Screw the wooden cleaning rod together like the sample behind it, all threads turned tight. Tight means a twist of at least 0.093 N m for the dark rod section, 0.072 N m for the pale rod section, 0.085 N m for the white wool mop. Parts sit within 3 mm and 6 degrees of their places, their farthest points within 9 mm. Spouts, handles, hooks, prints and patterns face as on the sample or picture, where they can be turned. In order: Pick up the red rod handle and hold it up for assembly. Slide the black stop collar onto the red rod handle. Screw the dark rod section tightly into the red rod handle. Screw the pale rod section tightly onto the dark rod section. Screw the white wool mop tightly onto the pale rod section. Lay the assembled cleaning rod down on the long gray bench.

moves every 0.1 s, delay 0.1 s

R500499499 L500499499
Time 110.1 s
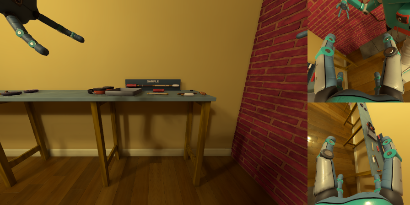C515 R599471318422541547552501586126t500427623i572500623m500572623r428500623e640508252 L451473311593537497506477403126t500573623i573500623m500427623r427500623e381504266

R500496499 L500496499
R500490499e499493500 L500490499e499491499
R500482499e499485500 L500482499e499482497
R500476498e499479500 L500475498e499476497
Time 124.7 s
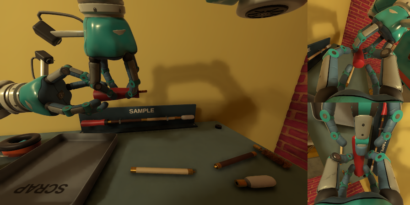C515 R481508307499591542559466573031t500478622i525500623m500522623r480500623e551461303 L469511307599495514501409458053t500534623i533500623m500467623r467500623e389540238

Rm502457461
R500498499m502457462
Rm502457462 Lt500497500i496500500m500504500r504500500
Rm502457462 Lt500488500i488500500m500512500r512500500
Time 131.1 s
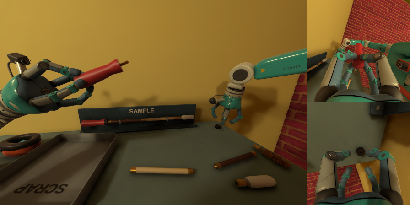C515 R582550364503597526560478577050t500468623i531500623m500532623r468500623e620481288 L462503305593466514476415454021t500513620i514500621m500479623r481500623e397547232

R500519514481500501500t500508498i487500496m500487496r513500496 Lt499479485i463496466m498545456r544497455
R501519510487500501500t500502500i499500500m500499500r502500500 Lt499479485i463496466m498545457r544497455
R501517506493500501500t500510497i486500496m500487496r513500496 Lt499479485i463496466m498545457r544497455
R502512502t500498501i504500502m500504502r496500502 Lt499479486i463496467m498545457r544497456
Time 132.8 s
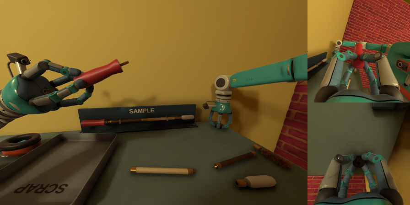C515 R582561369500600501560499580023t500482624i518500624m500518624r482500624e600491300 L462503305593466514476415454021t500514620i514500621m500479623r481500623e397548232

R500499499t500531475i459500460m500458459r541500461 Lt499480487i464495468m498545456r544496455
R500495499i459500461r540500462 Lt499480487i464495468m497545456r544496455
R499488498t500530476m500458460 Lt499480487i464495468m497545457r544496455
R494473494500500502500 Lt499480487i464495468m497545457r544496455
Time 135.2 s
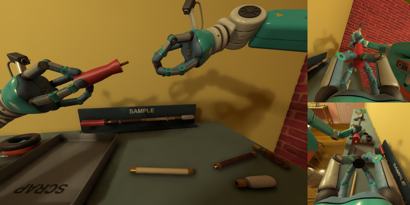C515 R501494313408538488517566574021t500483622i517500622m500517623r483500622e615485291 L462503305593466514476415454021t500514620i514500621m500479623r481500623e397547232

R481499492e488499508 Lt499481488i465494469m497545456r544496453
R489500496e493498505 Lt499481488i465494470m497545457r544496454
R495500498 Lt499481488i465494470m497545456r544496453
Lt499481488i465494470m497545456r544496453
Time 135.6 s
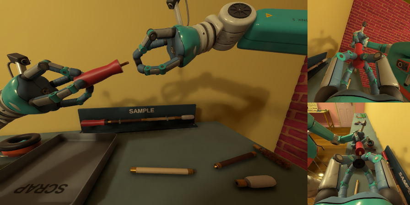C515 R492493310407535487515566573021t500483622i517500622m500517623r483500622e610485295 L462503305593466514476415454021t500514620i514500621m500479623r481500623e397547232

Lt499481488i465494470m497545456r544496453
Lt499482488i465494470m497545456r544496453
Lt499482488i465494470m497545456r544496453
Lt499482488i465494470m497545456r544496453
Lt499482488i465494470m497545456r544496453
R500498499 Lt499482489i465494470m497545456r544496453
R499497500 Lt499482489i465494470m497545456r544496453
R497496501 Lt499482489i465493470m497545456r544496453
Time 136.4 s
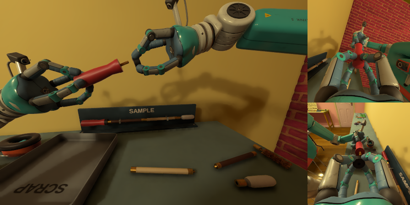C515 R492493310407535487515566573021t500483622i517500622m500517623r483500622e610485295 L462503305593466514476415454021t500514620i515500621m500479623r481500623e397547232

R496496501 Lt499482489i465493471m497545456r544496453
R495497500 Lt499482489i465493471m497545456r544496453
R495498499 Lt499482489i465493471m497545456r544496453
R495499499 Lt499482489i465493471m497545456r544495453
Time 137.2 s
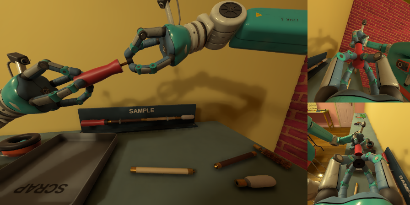C515 R488493310407535487515566573021t500483622i517500622m500517623r483500622e606484297 L462503305593466514476415454021t500514621i515500621m500480623r481500623e397547232

R496500499 Lt499482489i465493471m496545456r544495453
R496501499 Lt499482489i465493471m496545456r544495453
R495501498 Lt499482489i466493471m496545456r544495452
R495500498 Lt499482489i466493471m496545456r544495452
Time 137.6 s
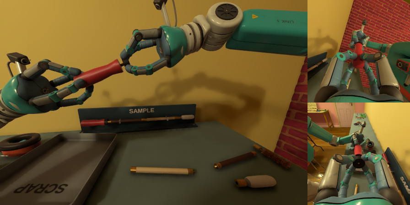C515 R486493310407535487515566573021t500483622i517500622m500517623r483500622e605484298 L462503305593466514476415454021t500514621i515500621m500480623r481500623e397547232

R495500498 Lt499482489i466493471m496545456r544495452
R496500498 Lt499482489i466493471m496545456r544495452
R496500498 Lt499482489i466493471m496545456r544495452
Lt499483489i466493471m496545456r543495452
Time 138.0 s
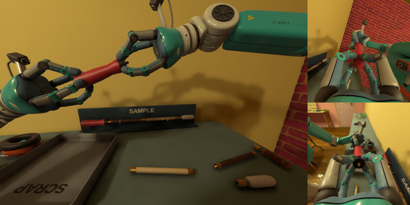C515 R484494309407535488515566573021t500483622i517500622m500517622r483500622e603484299 L462503305593466514476415454021t500514621i515500621m500480623r481500623e397547232

Lt499483490i466493472m496545457r543495453
R499499499 Lt499483490i466493472m496545457r543495453
Lt499483490i466493472m496545457r543495453
Rt500520488i471500480m500469479r528500481 Lt499483490i466492472m496545457r543495453
R500499499t500504499i494500498m500494498r506500498 Lt499483490i466492472m496545457r543495453
Rt500499500i501500500m500501500r499500500 Lt499483490i466492472m496545457r543495453
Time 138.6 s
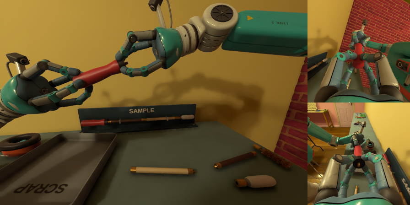C515 R483494310407535488515566573021t500483622i517500622m500518623r483500622e603484299 L461503305593466514476415454021t500514621i515500621m500480623r481500622e397547232

Rt500498500i502500500m500502500r498500500 Lt499483490i466492472m496545456r543495453
Rt500497499i502500499m500502499r498500499 Lt499483490i466492472m496545456r543495453
Rt500494500i506500500m500507500r494500500 Lt499483490i466492472m496545456r543495453
Rt500483500i517500500m500517500r483500500 Lt499483490i466492472m496545456r543495453
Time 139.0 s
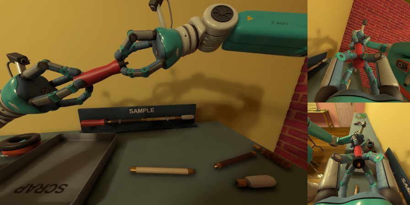C515 R483494310407535487515566573028t500479622i520500622m500521623r480500622e603484299 L462503305593466514476415454021t500514621i515500621m500480623r481500622e397547232

Rt500485501r483500501 Lt499483490i466492472m496545456r543495453
Rm500511500r488500500 Lt499483490i466492472m496545456r543495453
Ri505500500r495500500 Lt499483490i466492472m496545456r543495453
Lt499483490i466492472m496545456r543495453
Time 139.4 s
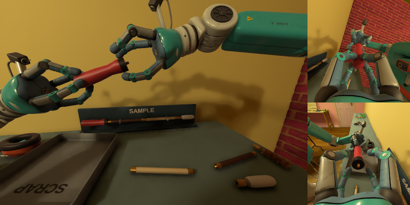C515 R483494310407535487515566573058t500464623i536500623m500536623r464500623e603484299 L462503305593466514476415454021t500514621i515500621m500480623r481500622e397547232

Lt499483490i466492472m496545456r543495453
Lt498483490i466492472m496545456r543495453
Lt498483490i466492472m496545456r543495453
R501498499 Lt498483490i466492472m496545456r543495453
R504498499 Lt498483490i466492472m496545456r543495453
R511497499499501500500 L500498499498501499500t498483490i466492472m496545456r543495453
R522498500497504498500 L500498499492504498500t498483490i466492472m496545456r543495453
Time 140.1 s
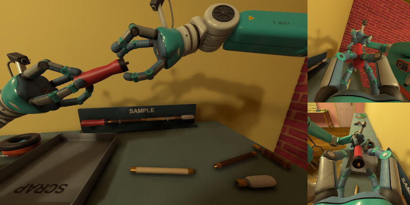C515 R485494310407535488515566573060t500464623i536500623m500537623r464500623e603484299 L462503305593466514476414454021t500514621i515500621m500480623r481500622e397547232

R532499501494508495500 L500498499481507497500t498483490i466491472m496545456r543495453
R537501501490513493500 L500498499465513495500t498483490i466491473m496545456r543495453
R538503500488517492500 L499499498453517493500t498483490i466491473m496545456r543495453
R537506499486520491500e530462473 L498499499448519492500t498483490i466491472m496545456r543495453
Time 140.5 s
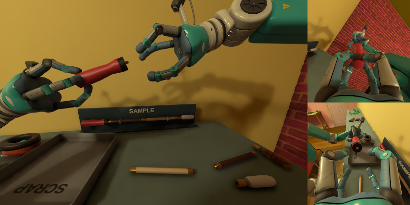C515 R498495311409541497531572562060t500464623i536500623m500537623r464500623e614478292 L462503305593466513466406494021t500514621i515500621m500480623r481500622e393545233

R536508499484523491500e525460472 L498498499446519492500t498483490i466491472m496545456r543495453
R534508499483526491500e520466473 L499498499446519492500t498483490i466491472m496545456r543495453
R533509498482528492500 L499499498446520492500t498483490i466491472m496545456r543495453
R532511498482529493500 L499498499446520492500t498483490i466491472m496545456r543495453
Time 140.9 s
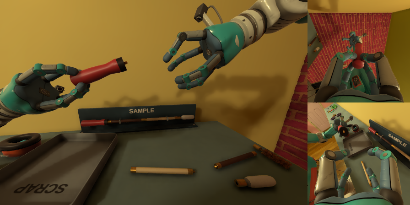C515 R514499311418554517557577528060t500464623i536500623m500537623r464500623e625463281 L461503305593466514467438571021t500514621i515500621m500480623r481500622e383538233

R531512499482529495500 L498498499446520492500t498483490i466491472m496545456r543495453
R530512499481530496500 L498498499446520492500t498483490i466491472m496545456r543495453
R530512499481530497500 L499498499446519492500t498483490i466491472m496545456r543495453
R530512499482530498500 L499498499446519492500t498483490i466491472m496545456r543495453
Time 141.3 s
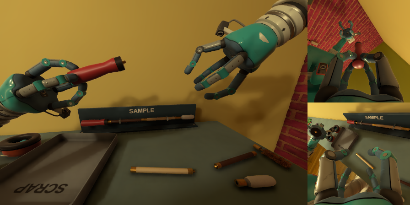C515 R527505311433566533564575480060t500464623i536500623m500537623r464500623e631458272 L460503305593466513491513599021t500514621i515500621m500480623r481500622e375529235

R529514499482530498500 L499498498446520492500t498483490i466491473m496545456r543495453
R529515499482531498500 L498499499446520492500t498483490i466491473m496545456r543495453
R528515500483530499500 L498499500446520492500t498483490i466491473m496545456r543495453
R528516500483530499500e502497495 L499498499445520492500t498483490i466491473m496545456r543495453
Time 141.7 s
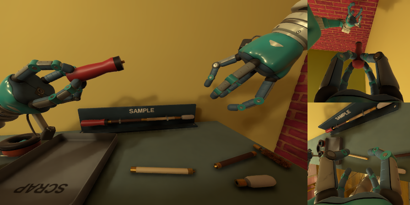C515 R541511311452577541546562437060t500464623i536500623m500537623r464500623e634458267 L459503305593466514521579557021t500514621i515500621m500480623r481500622e369519237

R529517500483530499500 L499498499446520492500t498483490i466491473m496545456r543495453
R528516501483530498500 L498499499447520492500t498483490i466491473m496545456r543495453
R528519501483530498500 L498499499446520492500t498483490i466491473m496545456r543495453
R527521501485530497500 L499498499446520492500t498483490i467491473m496545456r543495453
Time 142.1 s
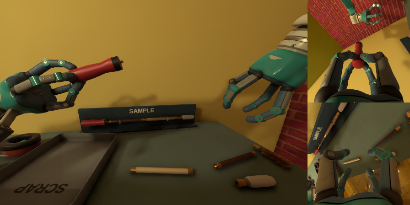C515 R553520311471588537512542410060t500464623i536500623m500537623r464500623e635458265 L459503305593466513536590475021t500514621i515500621m500480623r481500622e366509241

R526522501487529496500 L499498499446520492500t498483490i467491473m496545456r543495453
R525524502488527495500 L499498499446520492500t498483490i467491473m496545456r543495453
R524526503490525495500 L499499499446520492500t498483490i467491473m496545456r543495453
R522528503492522495500 L499499499446520492500t498483490i467491473m496545456r543495453
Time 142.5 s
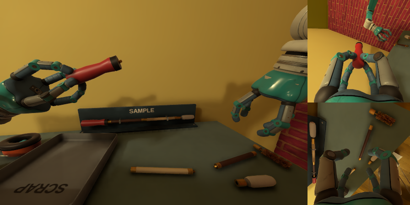C515 R565531312489596527474524406060t500464623i536500623m500537623r464500623e634460267 L458503305593466514526537411021t500514621i515500621m500480623r481500622e364500244

R518527503494518496500 L499498499446520492500t498483490i467491473m496545456r543495453
R512523503496512497500e496507509 L498498499446520492500t498483490i467491473m496545456r543495453
R507517502498506498500 L498499499451518492500t498483490i467491473m496545456r543495453
R503508501 L499499499465513494500t498483490i467491473m496545456r543495453
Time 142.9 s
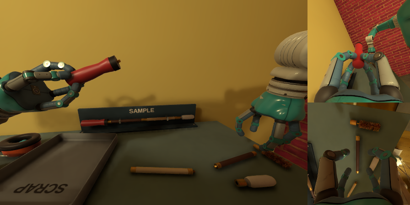C515 R572542313500598520454518413060t500464623i536500623m500537623r464500623e633465271 L457503305593466514498459409021t500514621i515500621m500480623r481500622e364492247

R501502500500501500500 L500499499476509496500t498483490i467491473m496545456r543495453e502489506
R500500499 L501498498481508497500t498483490i467491473m495545456r543495453e505478512
R500500499 L501498499482508497500t498483490i467491473m495545456r543495453e510464519
Re499499501 L500498500484506498500t498483490i467491473m495545456r543495453e515459523
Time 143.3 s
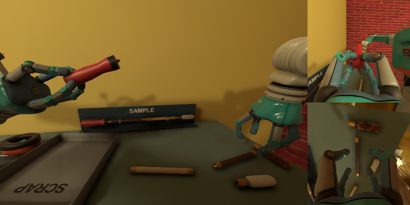C515 R573544314501598520453518414060t500464623i536500623m500537623r464500623e633465272 L457503305593466513483429432021t500514621i515500621m500480623r481500622e365485250

R500499500 L500498499487504498500t498483490i467491473m495545456r543495453e518464521
L500499499492503499500t498483490i467491473m495545456r543495453e514475515
L500499499497501500500t498483490i467491473m495545456r543495454
Lt498483490i467491473m495545456r543495454
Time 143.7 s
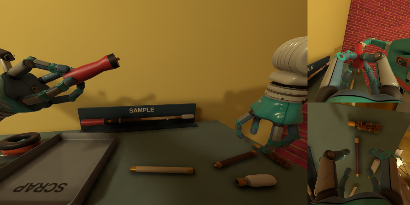C515 R572543314501598520453518414060t500464623i536500623m500537623r464500623e633465272 L457502305593466513478419445021t500514621i515500621m500480623r481500622e371470258

Lt498483490i467491473m495545456r543495454
Rt500501500i499500500m500499500 Lt498483490i467491473m495545456r543495454
R500502500t500505500i495500500m500495500r504500500 Lt498483490i467491473m495545456r543495454
R500506502 Lt498483490i467491473m495545456r543495454
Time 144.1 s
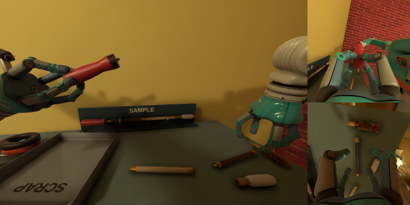C515 R572543314501598520453518414059t500464623i536500623m500536623r464500623e633465272 L457503305593466514479419445021t500514621i515500621m500480623r481500622e372469259

R500512504499499502500t500505500i495500500m500495500r504500500 Lt498483490i467491473m495545456r543495454
R500518506499499503500t500505500i496500500m500495500r504500500 Lt498483490i467491473m495545456r543495454
R501523507499499504500t500504500i496500500m500495500r504500500 Lt498483490i467491473m495545456r543495454
R500523507499500504500t500503500i496500500r504500500 Lt498483490i467491473m495545456r543495454
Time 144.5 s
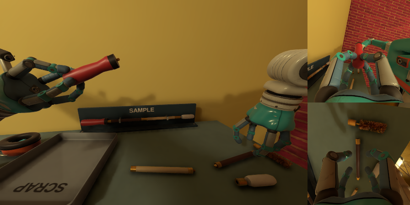C515 R572550316497598519453516413046t500471623i530500623m500530623r468500623e632468274 L457503305593466514479419445021t500514621i515500621m500480623r481500622e372469259

R500520506499500503500t500501500i499500500m500499500r500500501 Lt498483490i467491473m495545456r543495454
R500516504t500508497i489500496m500489496r511500497 Lt498483490i467491473m495545455r543495453
R499511502t500501500i499500500m500499500r502500500 Lt498483490i467491473m495545455r543495453
R499505501t500506498i491500497m500491497r509500497 Lt498483490i467491473m495545456r543495454
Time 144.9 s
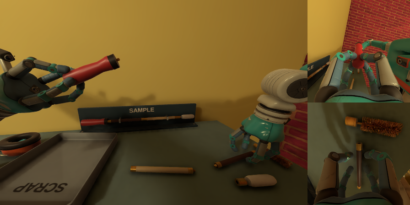C515 R572559319494598518453513413035t500476622i524500621m500524622r474500622e631473276 L457503305593466514479419445021t500514621i515500621m500480623r481500622e372469259

R500501500t500496502i504500502m500504502r497500502 Lt498483490i467491473m495545456r543495454
Rr497500501 Lt498483490i467491473m495545456r543495454
Lt498483490i467491473m495545456r543495454
Rm500505501 Lt498483490i467491473m495545456r543495454
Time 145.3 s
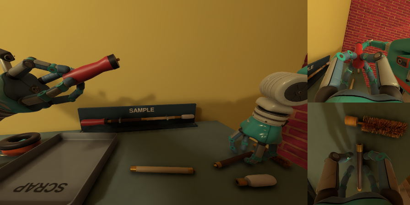C515 R572560319494598518453513413037t500474623i524500622m500524622r474500623e631474276 L457503305593466514479419445021t500514621i515500621m500480623r481500622e372470259

Rt500501500m500502501r500500501 Lt498483490i467491473m495545456r543495454
Rt500510500i493500501m500493501r509500500 Lt498483490i467491473m495545456r543495454
R500498499t500513500i490500501m500490501r512500500 Lt498483490i467491473m495545456r543495454
R500497499t500513500i489500501m500489501r513500500 Lt498483490i467491473m495545456r543495454
Rt500506500i489500500m500489500r512500500 Lt498483490i467491473m495545456r543495454
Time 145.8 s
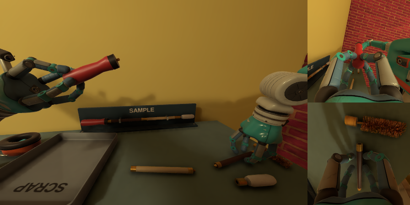C515 R572559319494598518453513413027t500481624i521500623m500521623r479500623e631474276 L457503305593466514479419445021t500514621i515500621m500480623r481500622e372470259

Rt500501499i499500499m500499499r506500499 Lt498483490i467491473m495545456r543495454
Rt500511495i486500493m500486493r512500494 L500498499t498483490i467491473m495545456r543495454
Rt500524485i469500477m500469477r529500478 Lt498483490i467491473m495545456r543495454
Rt500533474i458500460m500458460r540500461 Lt498483490i467491473m495545456r543495454
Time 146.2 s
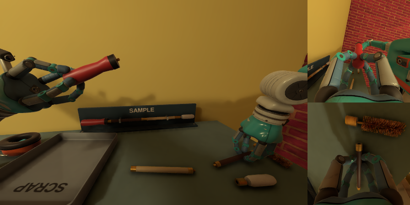C515 R572559319494598518453513413018t500485624i516500624m500516624r485500624e631473276 L457503305593466514479419445021t500514621i515500621m500480623r481500622e372470259

Rt500533472i457500455m500457455r541500456 Lt498483490i467491474m495545456r543495454
Rt500531473 Lt498483490i467491474m495545456r543495454
R500496500 L500500499500500501500t498483490i467491474m495545456r543495454
R500491499 L500502499499500503500t498483490i467491473m495545456r543495454e502496502
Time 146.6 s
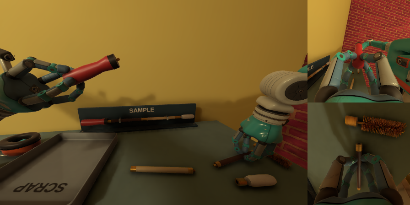C515 R572559319494598518453513413013t500488622i515500623m500515623r487500623e631474276 L457503305593466514479419445021t500514621i515500621m500480623r481500622e372469259

R496479499501496499500 L500505499499500507500t498483490i467491474m495545456r543495454e504488503
R491464498502490498500 L501509499498500512500t498483490i467491474m495545456r543495454e507481504
R483456497503479495500 L500512499498500514500t498483490i467491474m495545456r543495454e508478503
R476455496504468492500 L500510499498500513500t498483490i467491474m495545456r543495454e508481503
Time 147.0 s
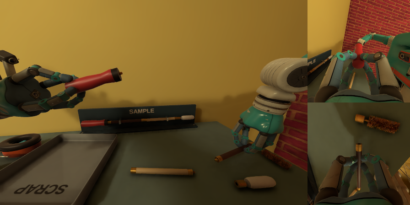C515 R569549319494598519463516409013t500488622i515500623m500515623r487500623e631470276 L457507305597479514489416447021t500514621i515500621m500480623r481500622e373466259

R470458496505460490500 L500507499499500509500t498483490i467491474m495545456r543495454e506485502
R469463495506456489500 L500503499499500505500t498483490i467491474m495545456r543495454e505490502
R469469495506455488500 L501501499499500503500t498483490i467491474m495545456r543495454
R468472495506454487500e476487519 L501499499t498483490i467491474m495545456r543495454
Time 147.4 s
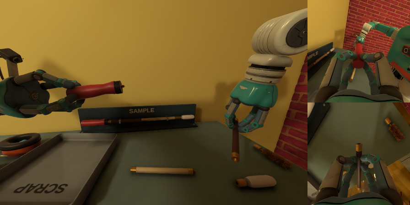C515 R557532317496597524523525406013t500488622i515500623m500515623r487500623e626463280 L457510305599491515500414449021t500514621i515500621m500480623r481500622e376458260

R467474495505453486500e474484519 Lt498483490i467491474m495545456r543495454
R467476495505453485500e471485519 Lt498483490i467491474m495545456r543495454
R468478495505453484500e470487518 Lt498483490i467491474m495545456r543495454
R467479496505454484500e468486517 Lt498483490i467491474m495545456r543495454
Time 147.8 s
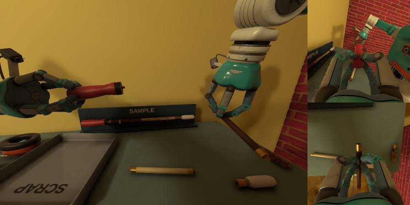C515 R543522315499595530583518447013t500488622i515500623m500515623r487500623e615457288 L457511305599492515500414449021t500514621i515500621m500480623r481500622e376458260

R466480495505454483500 Lt498483490i467491474m495545456r543495454
R464481494505454482500 Lt498483490i467491474m495545456r543495454
R463482494504456482500 Lt498483490i467491474m495545456r543495454
R461482494504456481500 Lt498483490i467491474m494545456r543495454
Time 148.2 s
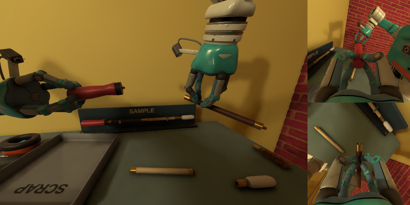C515 R527514314500593537599495512013t500488622i515500623m500515623r487500623e600451295 L457511305599492515500414449021t500514621i515500621m500480623r481500622e376458261

R459483494504459482500e455483507 Lt498483490i467491474m494545456r543495454
R458485494503464484500e453485504 Lt498483490i467491474m494545456r543495454
R459487494502471486500 Lt498483490i467490474m494545456r543495454
R464490494502478489500 Lt498483490i467490474m494545456r543495454
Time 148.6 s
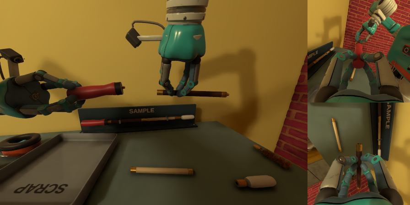C515 R510508311502591542572470562013t500488622i515500623m500515623r487500623e581444299 L457511305599492515500414449021t500514621i515500621m500480623r481500622e376458261

R472494495501486494500 Lt498483490i467490474m494545456r543495454
R479497496 Lt498483490i467490474m494545456r543495454
R487498497 Lt498483490i467490474m494545456r543495454
R494498498501500500500 Lt498483490i467490474m494545456r543495454
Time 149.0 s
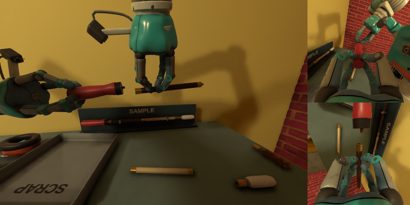C515 R498506310502590543558464573013t500488622i515500623m500515623r487500623e568443299 L457511305599492515500414449021t500514621i515500621m500480623r481500622e376458261

R498498499 Lt498483490i467490474m494545456r543495454
Lt498483490i468490474m494545456r543495454
Lt498483490i468490474m494545456r543495454
Lt498483490i468490474m494545456r543495454
Lt498483490i468490474m494545456r543495454
Lt498483490i468490474m494545456r543495454
Lt498483490i468490474m494545456r543495454
R499497499 Lt498483490i468490474m494545456r543495454
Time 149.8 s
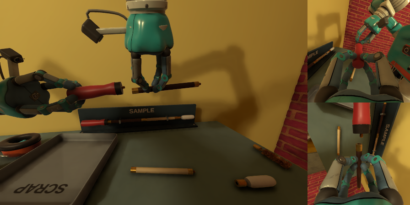C515 R497506310502590544558463573013t500488622i515500623m500515623r487500623e566443299 L457511305599492515500414449021t500514621i515500621m500480623r481500622e376458261

R498495499 Lt498483490i468490474m494545456r543495454
R495493498 Lt498483490i468490474m494545456r543495454
R493493497 Lt498483490i468490474m494545456r543495454
R493495497 Lt498483490i468490474m494545456r543495454
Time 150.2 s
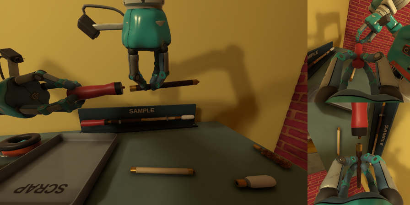C515 R496504309502590544558463573013t500488622i515500623m500515623r487500623e565442299 L457511305599492515500414449021t500514621i515500621m500480623r481500622e376458260

R494497498 Lt498483490i468490474m494545456r543495454
R496499499 Lt498483490i468490474m494545456r543495454
R497499499 Lt498483490i468490474m494545456r543495454
R497499499 Lt498483490i468490474m494545456r543495454
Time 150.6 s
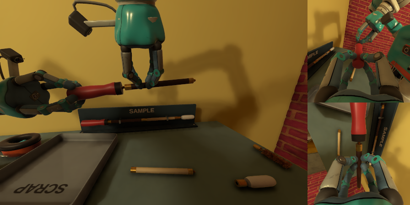C515 R493504309502590544558463573013t500488622i515500623m500515623r487500623e562442299 L457511305599492515500414449021t500514621i515500621m500480623r481500622e376458260

R496499498 Lt498483490i468490474m494545456r543495454
R497499498 Lt498483490i468490474m494545456r543495455
R498498499500500500500 Lt498483489i468490474m494545456r543495454
Lt498483489i468490474m494545456r543495454
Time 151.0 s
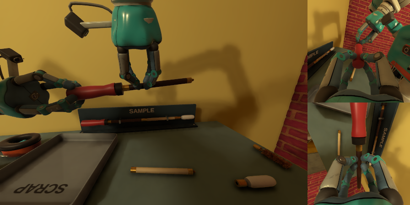C515 R492504309502590544558463573013t500489622i515500623m500515623r487500623e561442299 L457511305599492515500414449021t500514621i515500621m500480622r481500622e376458260

Lt498483489i468490474m494545456r543495454
Lt498483490i468490474m494545456r543495455
L501498499508500500500t498483490i468490474m494545456r543495455
R499498499499500501500 L501498498519499502500t498483490i468490474m494545456r543495455
R499498499497500500500 L501499498534497505500t498483489i468490474m494545456r543495454
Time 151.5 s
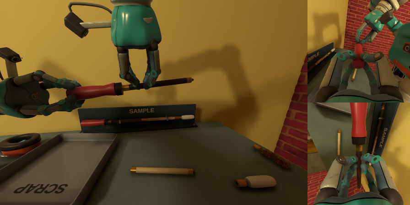C515 R492504309503590544558463573013t500489622i515500623m500515623r487500623e561442299 L457511305599491514501418442021t500514621i515500621m500480622r481500622e376458260

R499498499496500500500 L502499498547495507500t498483489i468490474m494545456r543495454
R499499499496500500500 L501499498554495507500t498483489i468490474m494545456r543495454
R500500499496500500500 L501500498557495508500t498483489i468490474m494545456r543495454e492512494
R500501499496500500500 L501500498557494508500t498483489i468490474m494545456r543495454
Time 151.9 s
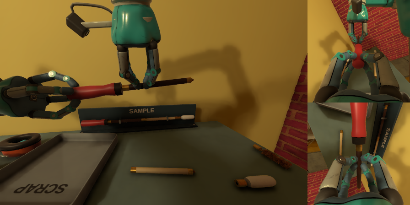C515 R492504309503592539558467574013t500489622i515500623m500515623r487500623e561443299 L457511304599491514512475404021t500514621i515500621m500480622r481500622e372463257

R500501499496500500500 L501500498557494508500t498483489i468490474m494545456r543495454
R500502498497500500500 L501500499557495509500t498483490i468490474m494545457r543495455e494513495
R500502498497500499500 L501499499557495509500t498483490i468490474m494545457r543495455
R500502499496500499500 L501499500558495508500t498483490i468490474m494544457r543495455
